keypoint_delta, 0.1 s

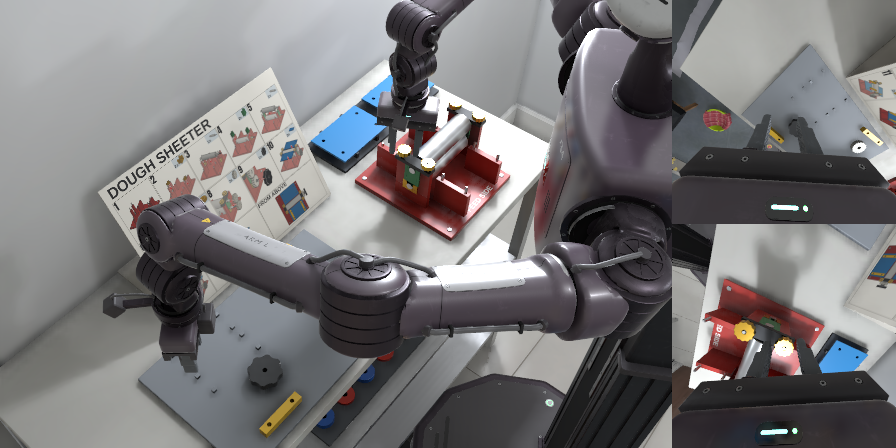R 133 1064 1063, 0 100 0, -98 0 17, 36. L -221 1020 581, 0 100 0, -2 0 100, 36. Base. Camera 1206, 0 77 63, 100 0 0

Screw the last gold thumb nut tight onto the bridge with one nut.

R500500500465500507535500494 L500500500500500500500500500 B500500500
